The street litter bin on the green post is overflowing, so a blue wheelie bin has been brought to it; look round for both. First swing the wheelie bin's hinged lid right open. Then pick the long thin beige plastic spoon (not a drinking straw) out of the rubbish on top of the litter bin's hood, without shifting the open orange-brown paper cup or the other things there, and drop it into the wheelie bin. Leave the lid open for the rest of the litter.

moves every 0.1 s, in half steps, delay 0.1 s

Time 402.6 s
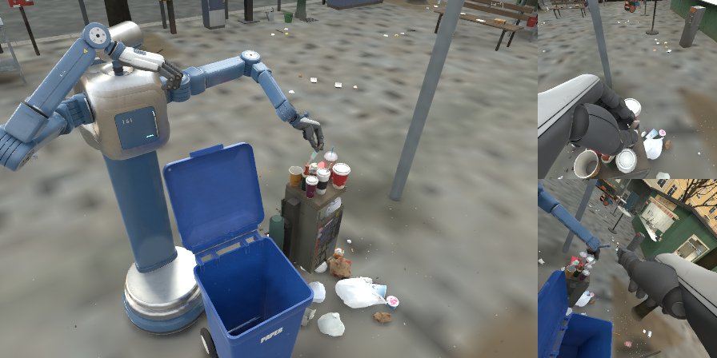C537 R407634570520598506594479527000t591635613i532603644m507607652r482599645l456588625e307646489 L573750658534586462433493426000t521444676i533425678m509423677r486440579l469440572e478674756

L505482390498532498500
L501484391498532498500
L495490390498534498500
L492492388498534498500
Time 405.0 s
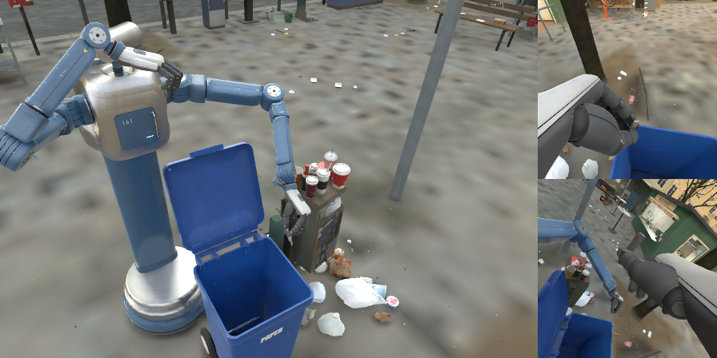C537 R407634570520598506594479527000t591635613i532603644m507607652r482599645l456588625e307645489 L530798548466586461417492556000t521444676i533425678m509423677r486440579l469440572e508694688

L443594468498522500500e499534421
L445594471500522498500e497530418
L446596473500522498500
L446598475500522500500
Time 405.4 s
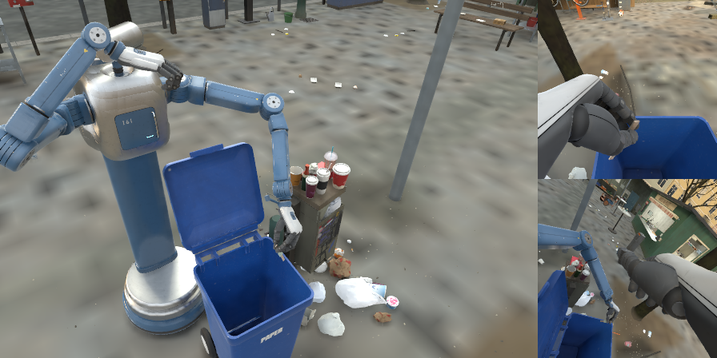C537 R407634570520598506594479527000t591635613i532603644m507607652r482599645l456588625e307645489 L519818542460585467428492569000t521444676i533425678m509423677r486440579l469440572e507700672

L453584480500518500500
L468566484499512496500
L471558492501510496500e481504410
L465568495502512498500e475524409
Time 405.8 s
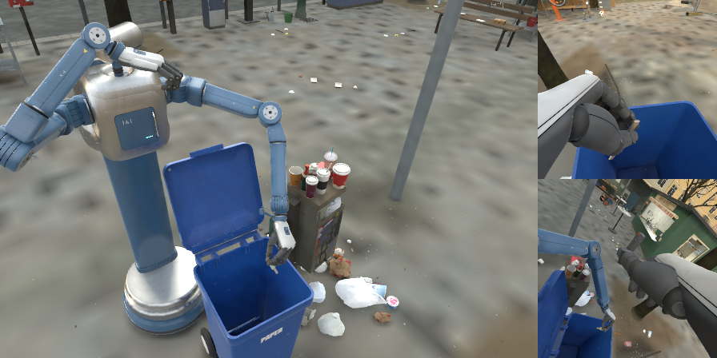C537 R407634570520598506594479527000t591635613i532603644m507607652r482599645l456588625e307645489 L511835538456585472436493577000t521444676i533425678m509423677r486440579l469440572e505699652

L460576487500516498500e466544416
L458580492502514500500e465564436
L464564491502512500500e467558454
L479536495t503489496r499499500e478538475
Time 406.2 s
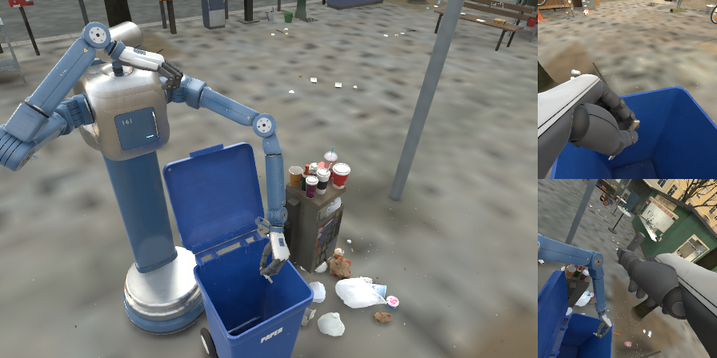C537 R407634570520598506594479527000t591635613i532603644m507607652r482599645l456588625e308645489 L504849536453585477445492583000t521444676i533425678m509423677r486440579l469440572e500708640

L488512500500502498500e490522483
R494498503 Le495508491
hold
Lt502490497i499506498
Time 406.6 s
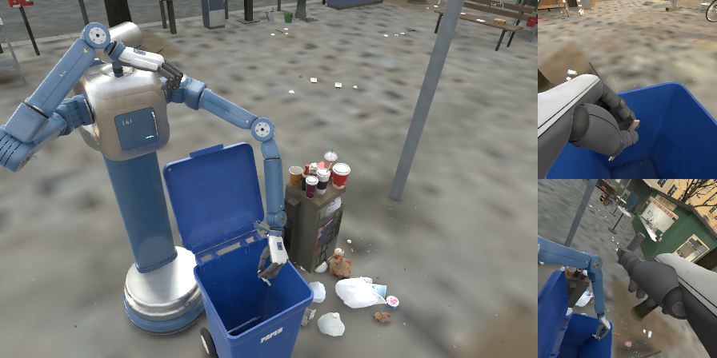C537 R407634570520598506594479527000t591635613i532603644m507607652r482599645l456588625e308645489 L503851536453586477446493584000t522444676i533425678m509423677r485439580l469440572e499710640

L496500503t501495499i500503499m500502499
Lt500501500i499500500m500499500
L496498501i499499500
Lm500499500
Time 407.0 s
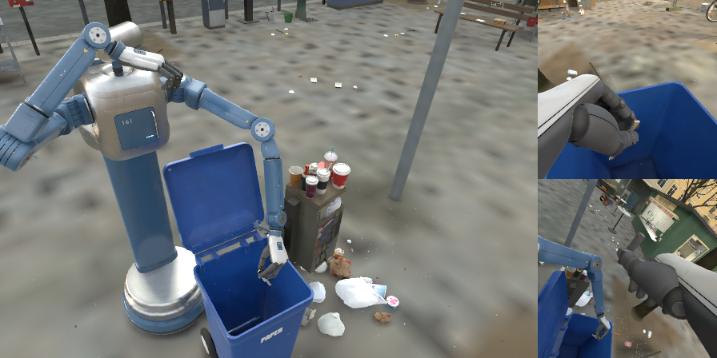C537 R407634570520598506594479527000t591635613i532603644m507607652r482599645l456588625e307645489 L503851536454586477446493584002t522446676i533424679m509422677r485439580l469440572e499711640

Lt500500499i500499500m500499500
Lt500502500i500498500m500498500
Lt500506500i500492500m500495500r500501502l500501502
Lt500508500i500489499m500492500r500500505
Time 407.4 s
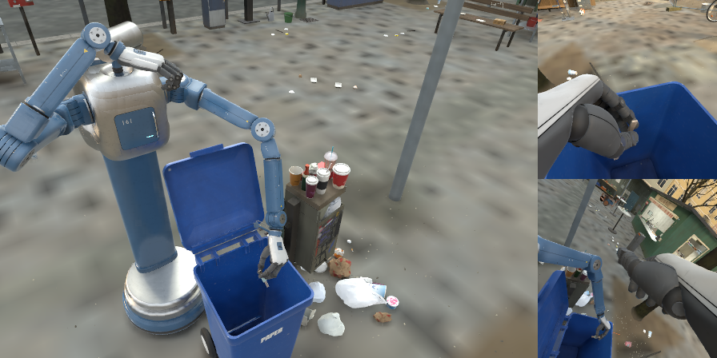C537 R407634570520598506594479527000t591635613i532603644m507607652r482599645l456588625e308645489 L503851536454586477446493584007t522449676i533421678m509420677r485439580l468441573e499710640

Lt500506500r500502505l501503507
Li500496500r501504506l502504506
Lr500503506l501502507
Lt500501500i500499500m500498500r500502505l501500505
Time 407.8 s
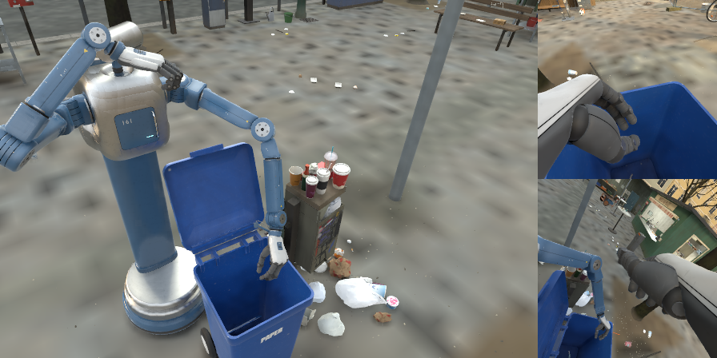C537 R407634570520598506594479527000t591635613i532603644m507607652r482599645l456588625e308645489 L503851536454586477446493584020t522454676i533413678m509413677r486443588l469445580e499710640

L501482504t500505501i500496500m500495501
L509460507t500502500i500499500m500498500r500500503l501500502e509472505
L519432507t500504500i500496500m500496500
L523414509t500501500i500499500m500499500r500499502
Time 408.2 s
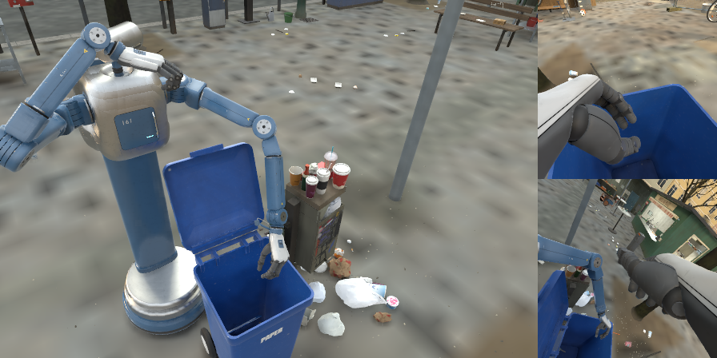C537 R407634570520598506594479527000t591635613i532603644m507607652r482599645l456588625e308645489 L506845536454586477445493583027t521457676i533410678m509409678r486444592l470444584e501705643

L526404511t500504500i500496500m500496500l500500501
L526404513t500501500i500499500m500499500e516420500
L521416509t500504500i500496500m500496500r500500501e510430499
L515434508t500506500i500493500m500494500e505444489
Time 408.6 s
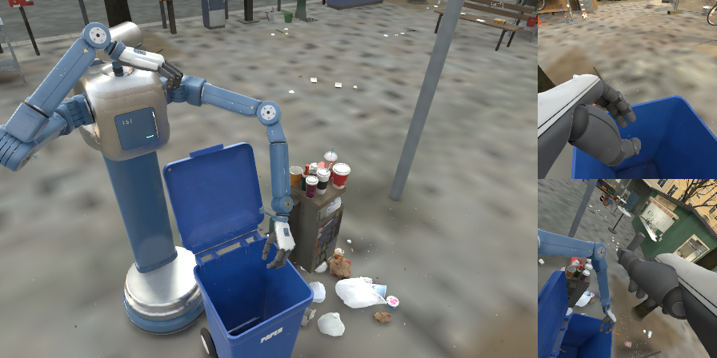C537 R407634570520598506594479527000t591635613i532603644m507607652r482599645l456588625e307645489 L512826538454586476445493583033t521460676i533407678m509406678r486443593l469444585e506690649

L507460505t500509500i500491500m500492500e499466482
hold
L496496501
hold
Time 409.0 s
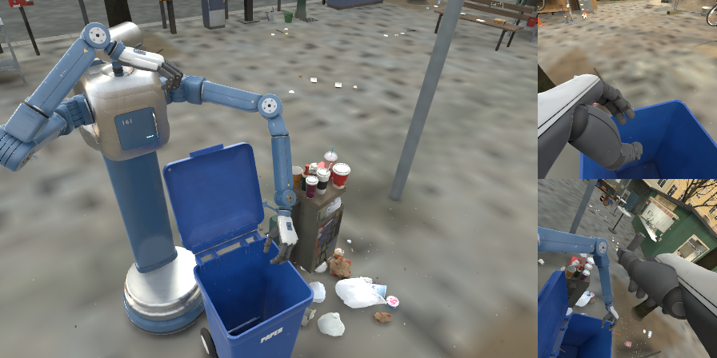C537 R407634570520598506594479527000t591635613i532603644m507607652r482599645l456588625e307645489 L513821539454586477445493583050t521469676i533398678m509398678r486443594l469444585e507685649

hold
hold
L494496503
L492496503
hold
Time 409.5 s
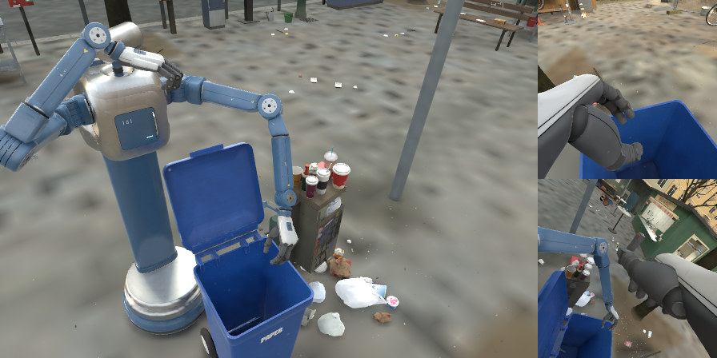C537 R407634570520598506594479527000t591635613i532603644m507607652r482599645l456588625e307645489 L513821539454586477445493583050t521469676i533398678m509398678r486443594l469444585e507685649

hold
hold
hold
hold
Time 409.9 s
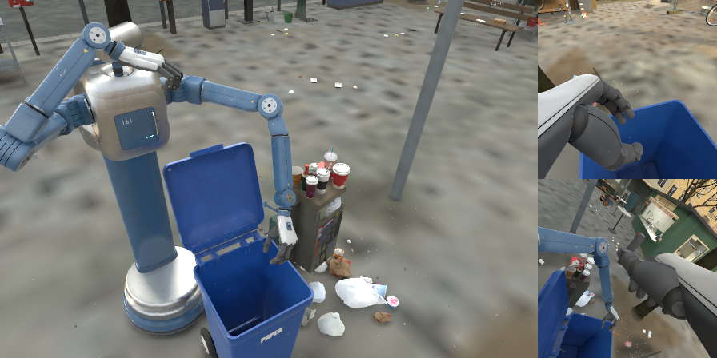C537 R407634570520598506594479527000t591635613i532603644m507607652r482599645l456588625e307645489 L513821539454586477445493583050t521469676i533398678m509398678r486443594l469444585e507685649

hold
hold
hold
hold
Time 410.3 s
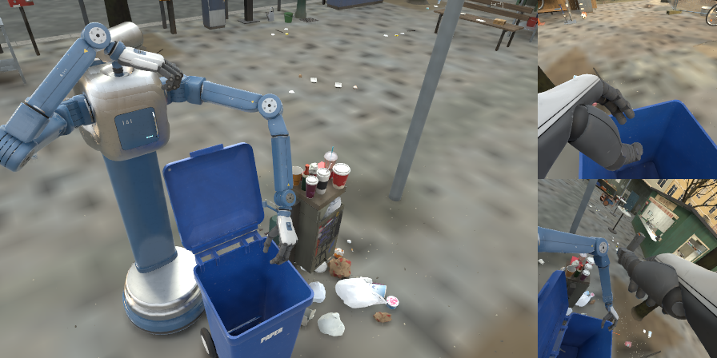C537 R407634570520598506594479527000t591635613i532603644m507607652r482599645l456588625e307645489 L513821539454586477445493583050t521469676i533398678m509398678r486443594l469444585e507685649

done
